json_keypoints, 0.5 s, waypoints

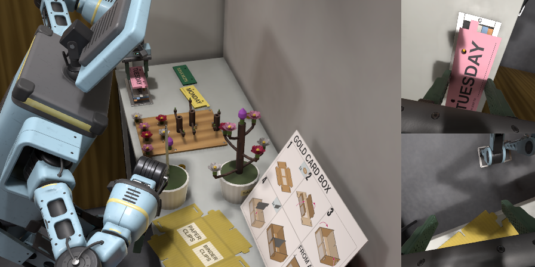R 289 -296 79, -20 0 -98, 0 100 0, 110. L 261 527 74, 0 0 -100, -98 -18 0, 57. Base. Camera 390 -1347 1183, 5 80 -60, 100 -6 0
{"right": {"points": [313.4, -296.4, 196.5, 289.2, -361.2, 78.9, 289.6, -231.2, 79.0]}, "left": {"points": [260.6, 526.7, 193.5, 222.9, 520.4, 73.4, 299.0, 533.9, 73.6]}, "base": [0.0, 0.0, 0.000]}

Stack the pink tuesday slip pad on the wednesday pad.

{"left": {"points": [260.6, 527.0, 181.7, 225.4, 521.2, 61.6, 296.6, 533.9, 61.9]}, "base": [-0.3, 0.3, 0.000]}
